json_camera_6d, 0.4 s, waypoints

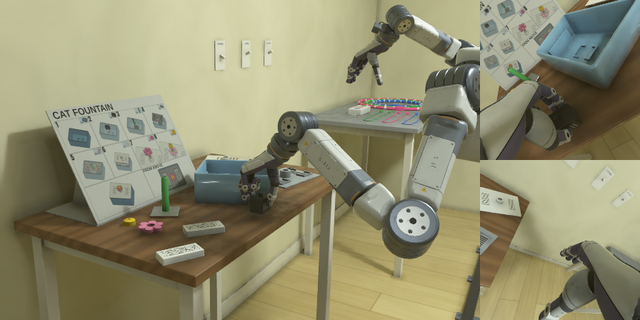R 417 -266 1638, 0 97 24, -68 -18 71, 96, tips 15 -12 123, 21 106 124, 4 106 125, -13 107 122, -28 104 102. L 50 98 1201, 0 97 24, 84 13 -53, 31, tips 16 -23 124, 23 -69 125, 6 -69 125, -10 -40 64, -21 -39 57. Base. Camera 434, 0 -97 -24
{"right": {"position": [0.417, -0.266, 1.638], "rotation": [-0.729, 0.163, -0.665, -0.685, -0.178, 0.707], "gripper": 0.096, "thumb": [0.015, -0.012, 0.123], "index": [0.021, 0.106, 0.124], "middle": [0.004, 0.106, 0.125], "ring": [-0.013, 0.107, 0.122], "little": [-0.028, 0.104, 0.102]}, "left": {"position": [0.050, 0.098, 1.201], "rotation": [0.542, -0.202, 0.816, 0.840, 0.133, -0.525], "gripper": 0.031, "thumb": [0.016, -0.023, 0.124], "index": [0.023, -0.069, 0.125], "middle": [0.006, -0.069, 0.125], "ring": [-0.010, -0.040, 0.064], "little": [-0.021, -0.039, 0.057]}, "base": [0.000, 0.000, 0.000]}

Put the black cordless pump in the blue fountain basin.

{"right": {"position": [0.417, -0.266, 1.638], "rotation": [-0.729, 0.162, -0.665, -0.685, -0.178, 0.707], "gripper": 0.096, "thumb": [0.015, -0.012, 0.123], "index": [0.021, 0.106, 0.124], "middle": [0.004, 0.106, 0.125], "ring": [-0.013, 0.107, 0.122], "little": [-0.028, 0.104, 0.102]}, "left": {"position": [0.043, 0.037, 1.207], "rotation": [0.731, -0.162, 0.663, 0.683, 0.178, -0.709], "gripper": 0.016, "thumb": [0.017, -0.041, 0.119], "index": [0.023, -0.061, 0.123], "middle": [0.005, -0.059, 0.122], "ring": [-0.010, -0.040, 0.059], "little": [-0.021, -0.040, 0.054]}, "base": [0.000, 0.000, 0.000]}
